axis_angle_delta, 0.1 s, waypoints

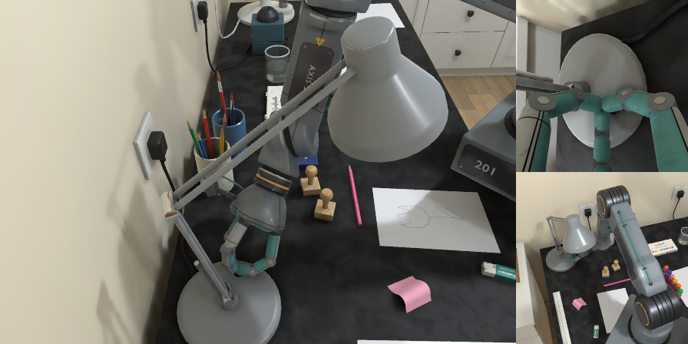R 598 -252 37, 72 14 -68, -67 -12 -73, 0, tips 0 -8 134, 7 4 134, -7 4 134. Camera 801 68 624, -47 -55 -69, -73 68 -5

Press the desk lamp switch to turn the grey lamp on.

position: 0.1 0.0 -0.9; rotation: -0.99 -0.12 -0.03 0.5; thumb: 0.0 0.4 -0.2; index: -0.5 -0.3 -0.4; middle: 0.4 -0.3 -0.3
